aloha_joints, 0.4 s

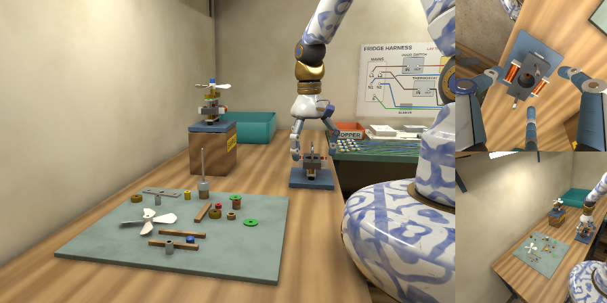R joints 50 26 5 115 -6 40 -51, 340 -303 83, -2 -2 -100, 99 17 -2, 100, tips 0 -59 146, 50 29 147, -50 29 147. Torso joints 491. Base. Camera 211 558 290, 37 -90 -24, -92 -38 -1
[0.881, 0.446, 0.088, 2.000, -0.101, 0.702, -0.891, 0.70, 0.000, -0.059, 0.146, 0.050, 0.029, 0.147, -0.050, 0.029, 0.147, 0.491, 0.000, 0.000, 0.000]

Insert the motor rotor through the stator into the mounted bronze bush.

[0.875, 0.420, 0.092, 1.994, -0.096, 0.735, -0.887, 0.66, 0.000, -0.053, 0.146, 0.045, 0.026, 0.147, -0.045, 0.026, 0.147, 0.491, 0.000, 0.000, 0.000]
